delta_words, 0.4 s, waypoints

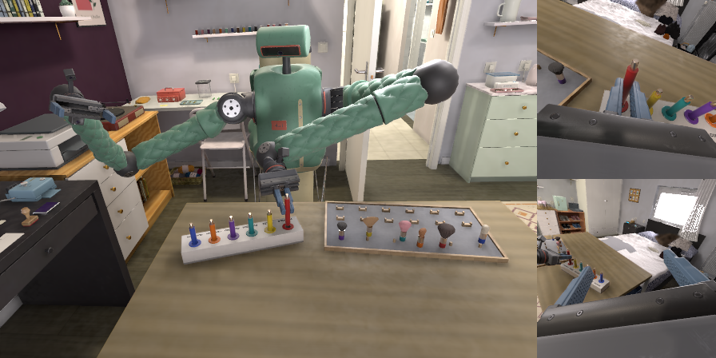R -481 204 805, 66 7 -74, -68 -37 -64, 110. L 25 458 714, 19 36 -91, -98 0 -21, 12. Base. Camera 555, -2 46 89, 100 5 0

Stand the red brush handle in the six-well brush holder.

R right 0 L down 23 close 12 B500500500
